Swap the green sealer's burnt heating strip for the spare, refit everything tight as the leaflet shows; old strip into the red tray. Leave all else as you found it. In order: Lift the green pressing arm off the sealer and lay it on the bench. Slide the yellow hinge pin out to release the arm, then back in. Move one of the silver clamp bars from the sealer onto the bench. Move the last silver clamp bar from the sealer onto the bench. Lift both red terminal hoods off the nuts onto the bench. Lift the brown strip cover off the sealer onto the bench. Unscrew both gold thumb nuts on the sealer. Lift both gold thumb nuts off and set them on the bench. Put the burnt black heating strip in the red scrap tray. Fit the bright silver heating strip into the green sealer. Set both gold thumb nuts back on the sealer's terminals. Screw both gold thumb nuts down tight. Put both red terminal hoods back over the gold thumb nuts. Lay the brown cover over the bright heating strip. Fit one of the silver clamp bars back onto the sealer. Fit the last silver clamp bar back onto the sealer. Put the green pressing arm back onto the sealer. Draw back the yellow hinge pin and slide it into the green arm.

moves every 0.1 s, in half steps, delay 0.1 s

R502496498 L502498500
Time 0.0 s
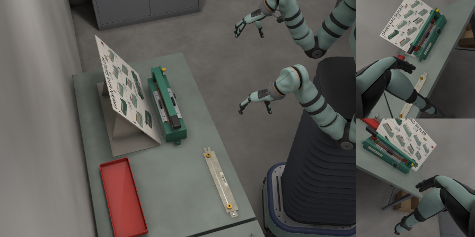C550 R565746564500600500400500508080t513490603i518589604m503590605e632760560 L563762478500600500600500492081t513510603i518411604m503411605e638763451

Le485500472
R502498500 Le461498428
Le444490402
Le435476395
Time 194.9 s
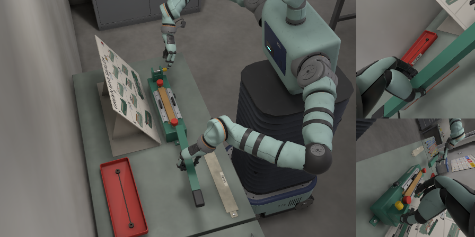C550 R481775559467594490528500404033t512508605i513571605m505536563e522736649 L504782439501600500597499526022t511477604i518443606m503442605e592734410

R496504499t500502500i500495500 L475474598501498494500
R498506502t500501500i500497500 L475474600503498494500
R502508502t500499500i500499500 L475472598503498494500
R504508501t501507499i501492499m500500499 L477472598503498494500
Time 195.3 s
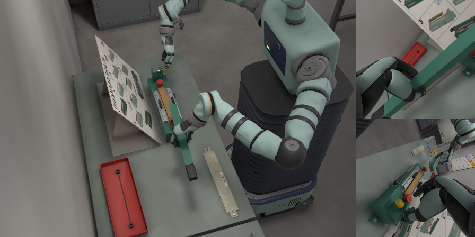C550 R480777559467594490528500404022t512515605i513563605m505536563e522737648 L497776463506600502596493528022t511477604i518443606m503441605e570735419

R502508500t501502500i500499500 L477474598505498495500
R502510500t501509499i501492499 L475474598503498494500
R504510501t500499500i500502500 L475472598503498494500
R504508501m500500501 L476472596503498494500
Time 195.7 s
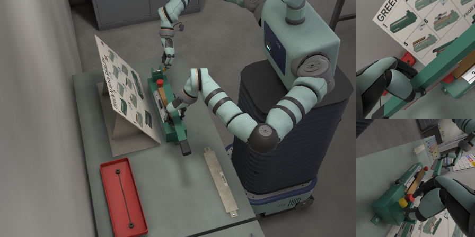C550 R480779559467594490528500404016t513519604i513559605m505536562e522739648 L493772482511599504595489529022t511477604i518443606m503441605e557733429

R502508500i499504501 L476472596503498494500
R502508500 L478474594503498494500
R504506499 L478476592505498495500
R504506499 L482494580502498496500
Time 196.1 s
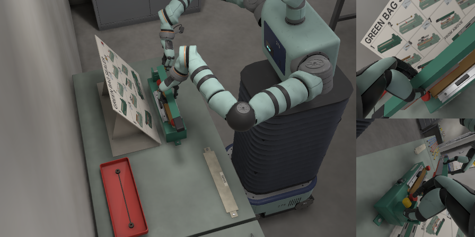C550 R480782559467594490528500404019t513517604i513562606m505536563e522740648 L486767506517598506594482531022t511477604i518442606m503441605e541726450

R502506498 L486524561502498498500
R502506498 L493542535t506474490
R502506498 L498544512t507475490
R504502499 L502530498t508475490
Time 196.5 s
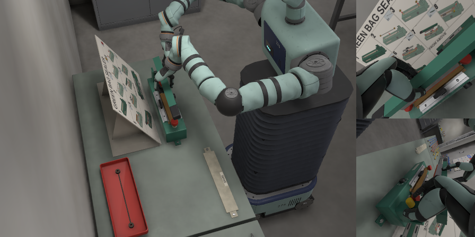C550 R480784559467594490528500404019t513517604i513562606m505536563e522741648 L483773518519598507593480532022t512477604i518442606m503441605e537730459

R504498499 L504510497
Lt502475490m500509497
Lt497475490
hold
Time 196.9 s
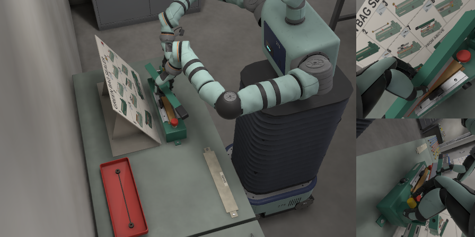C550 R480785559467594490528500404019t513517604i513562606m505536563e522742648 L483777518518598507593480531022t518476604i518441606m503443605e538731459

hold
hold
R502496496 L503494494
hold
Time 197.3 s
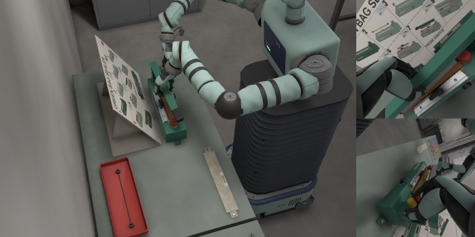C550 R480785559467594490528500404019t513517604i513562606m505536563e522742648 L483777518518598507593480531022t513476604i518441606m503441606e538732458

hold
R504496499
hold
Rt500503500i500496499
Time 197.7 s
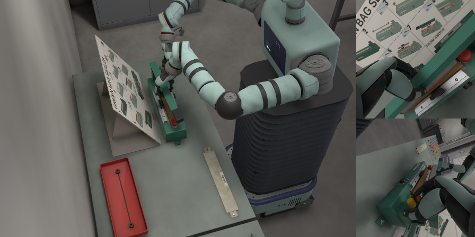C550 R480785559467594490528500404019t513517604i513562606m505536563e522742648 L483777518518598507593480531022t513476604i518441606m503441606e538732458

R502496498t500505500i500494499
Ri500494500
Rt500504500
Rt500503500i500496500
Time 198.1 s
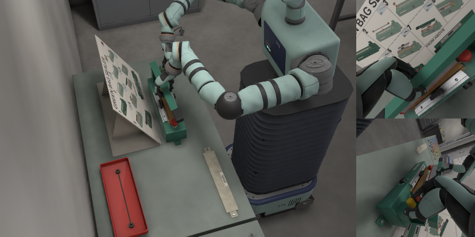C550 R480785559467594490528500404013t513521604i513557605m505536563e522742648 L483777518518598507593480531022t513476604i518441606m503441606e538732458

Rt500503500i500495500
Rt500503500i500495500
Rt500504500i501495500
Rt500504500i501494500
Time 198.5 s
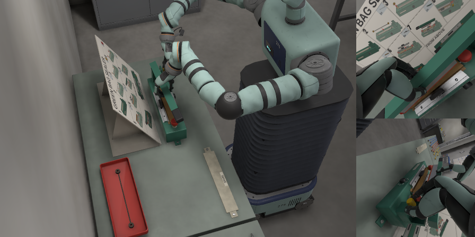C550 R480785559467594490528500404007t513525604i513552606m505536563e522742648 L483777518518598507593480531022t513476604i518441606m503441606e538732458

Rt499500500i500498500
Rt500506498i501492497m500500499
Rt501513496i502486494m500500497
R504496501t502517494i503483492
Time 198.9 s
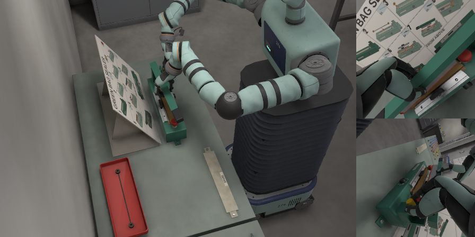C550 R480784559467594490528500404005t513526604i513550606m505536562e522742647 L483777517518598507593480531022t513476604i518441606m503441606e538732458

R516496504m500500497
R527496508t502517494i503483493m500500497
R533496508
R533496508m500500497
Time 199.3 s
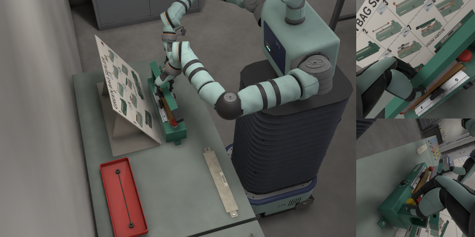C550 R482785560467594490528500404004t513527604i513549605m505537559e523741649 L483777517518598507593480531022t513476604i518441606m503441606e538732458

R531496508
R528496506
R518498502m500500498
hold
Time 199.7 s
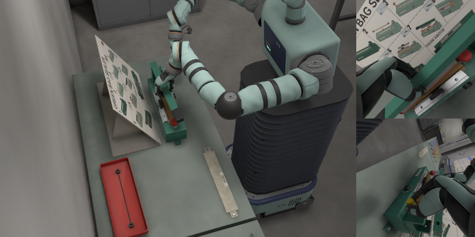C550 R489784562467594490528500404004t513527604i513549605m505537556e527739653 L483777518518598507593480531022t513476604i518441606m503441606e538732458

hold
Rm500500498
hold
L504502501500506498500
L506508501500512498500
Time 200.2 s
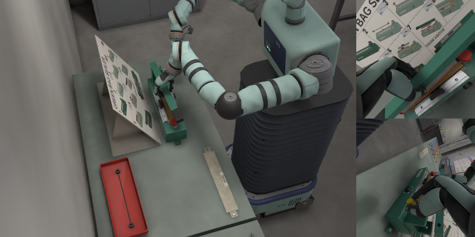C550 R489785562467594490528500404004t513527604i513549605m505537554e527739653 L483777518518598507593480531022t513476604i518441606m503441606e538732458

Rm500501499 L504508499500510500500
L502506498
L496502498
L491498495499500506500
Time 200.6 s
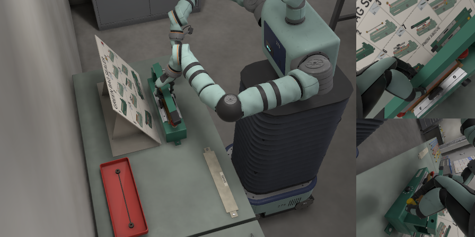C550 R489785562467594490528500404004t513527604i513549605m506538553e527739653 L483780518520598506594479526022t513476604i518441606m503441606e538734458

L497500496493500519500
L506504499490500533500t504476490
L512508502492500531500
L514512502495500524500t505476491
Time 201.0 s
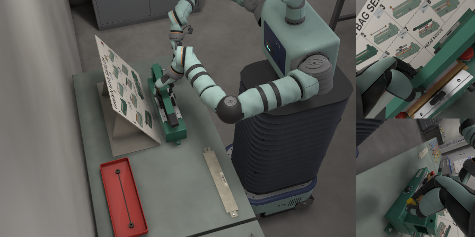C550 R489785562467594490528500404004t513527604i513549605m506538553e527739653 L482781517506600502596494526022t512476604i518442606m503441606e539736457

L510514501496500514500
L508512501
L506506499
hold
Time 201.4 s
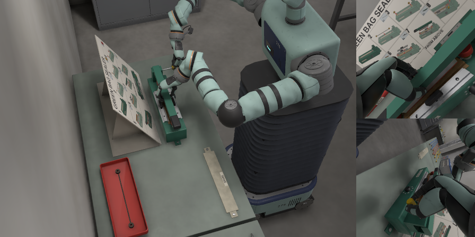C550 R489785562467594490528500404004t513527604i513549605m506538553e527739653 L483785518495600499596506526022t514477604i518442606m503442606e540739456

hold
R500496498 L502496498
R497494496 L500496498
R495496495
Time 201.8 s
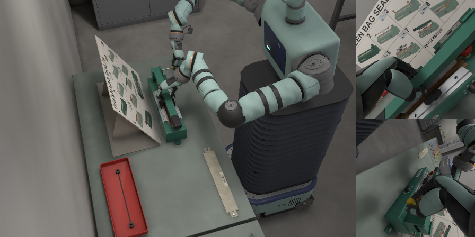C550 R489784561467594490528500404004t513527604i513549605m506538553e526739652 L483785518495600499596505526022t514477604i518442606m503442606e540739456

R493498495
hold
R500496498
hold
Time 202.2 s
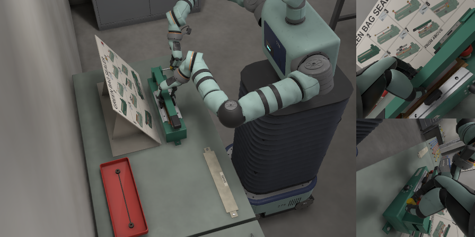C550 R487784561467594490528500404004t513527604i513549605m506538553e526740652 L483785518495600499596505526022t514477604i518442606m503442606e540739456

hold
R494496497
R487496494
R483496492
R483496492
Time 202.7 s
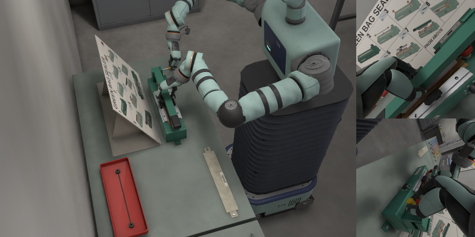C550 R485784560467594490528500404004t513527604i513549605m506538553e524740650 L483785518495600499596505526022t514477604i518442606m503442606e540739456

R483496494
R483496494t503517494
R483496492 L502496498
R485498494
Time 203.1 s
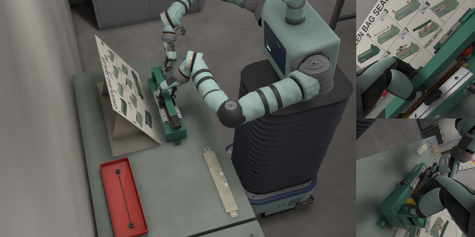C550 R481784559467594490528500404004t513527604i513549605m506538553e522741648 L483785518495600499596505526022t514477604i518442606m503442606e540739456

hold
R500496498
hold
hold
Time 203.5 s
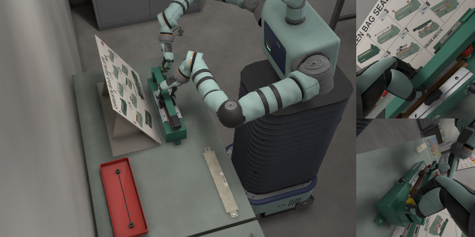C550 R479784558467594490528500404004t514527604i513549605m506538553e521742647 L483785517495600499596505526022t514477604i518442606m503442606e540739456

Rt501513496i502487496 L502498498t502481494i499511497m500507498
Rt500504499i500496499 Lt501494498i500504499m500502499
Rt500499500i500501500 Lt500501500i500499500m500499500
R502492498t500499500 L502494498t500501500i500499500m500499500
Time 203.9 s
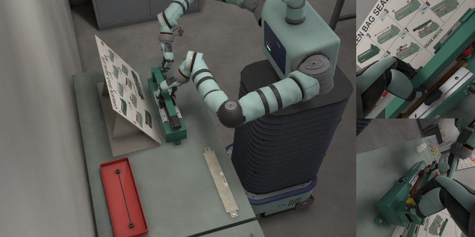C550 R479784558467594490528500404005t514526604i513550606m506538553e521742647 L483785517495600499596505526024t514478604i518441606m503441606e540739456

R502474498t500498500i500501500 L502474498t500501500i500498500m500498500
R504456501t500498500i500502500 L506452497t500502500i500498500m500497500
R515448510t500494500i500507500m500500502 L524444489t500505500i500495500m500495500
R527448524t500489500i500512500m500499504 L543448481t499511500i500491499m500490499
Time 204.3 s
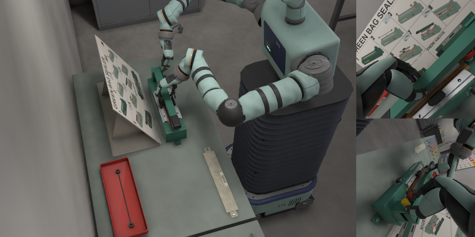C550 R479780558467594490528500404008t513524604i513552606m506538553e521739647 L483780517495600499596505526028t514480604i518439606m503439606e539736455

R543450540t500485500i500516500m500498505 L564452472t499515500i500487499m501486499
R554452551t500482500i500518500m500499506 L579452464t499513501i500489500m501489500
R557454556t499488500m500500505 L586454461t499508500i500493500
R556458554m500501504 L582458462m500498500
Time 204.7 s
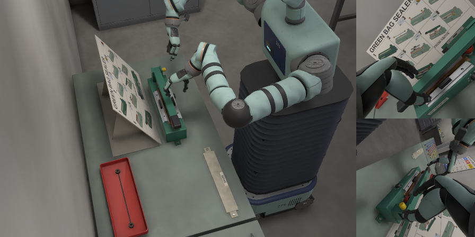C550 R487769567466594490528500404029t513510604i513568606m506536558e529729656 L495770511494600499596506526054t513493605i518427605m503426605e543728446

R543466542 L564468470
R529476526500498498500t500499500m500500502 L545476480t500501500
R514488514 L524488487
hold
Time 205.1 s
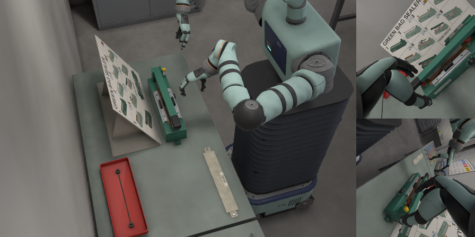C550 R497762576467594490529500404040t513503604i513575606m505537562e542715663 L510763505494600499596506526060t512497604i518424605m503424605e549719437

hold
hold
hold
hold
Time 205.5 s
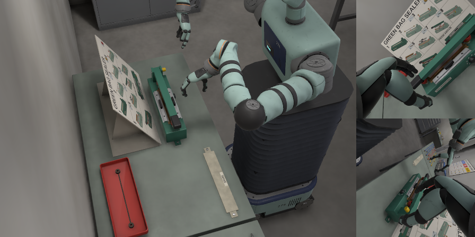C550 R497762577467594490529500404040t513503604i513575606m505536563e542715663 L510763505495600499596505526060t513497605i518424605m503424605e549719437

R504496501 L504496501
hold
hold
hold
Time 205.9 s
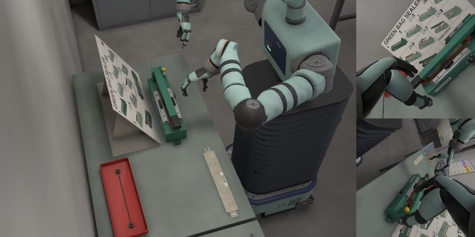C550 R497762577467594490529500404040t513503604i513575606m505536563e542715663 L510763505495600499596505526060t513497605i518424605m503424605e549719438

hold
R504496501
hold
hold
hold
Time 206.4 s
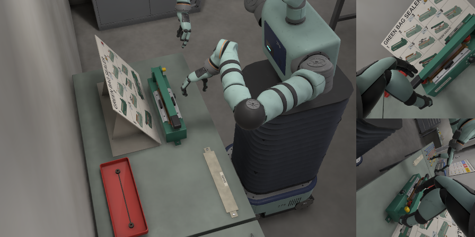C550 R497762577467594490529500404040t513503604i513575606m505536563e543715663 L510763505495600499596505526060t513497605i518424605m503424605e549719438

hold
hold
hold
hold
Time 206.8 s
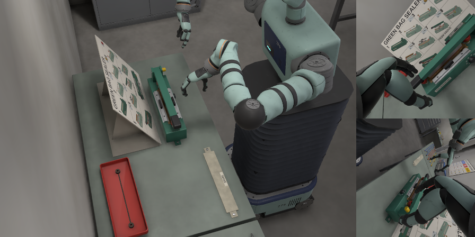C550 R497762577467594490529500404040t513503604i513575606m505536563e543715663 L510763505495600499596505526060t513497605i518424605m503424605e549719438

hold
hold
hold
hold
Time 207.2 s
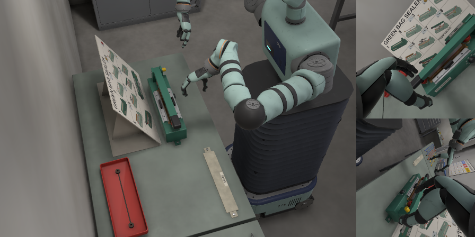C550 R497762577467594490529500404040t513503604i513575606m505536563e543715663 L510763505495600499596505526060t513497605i518424605m503424605e549719438

done
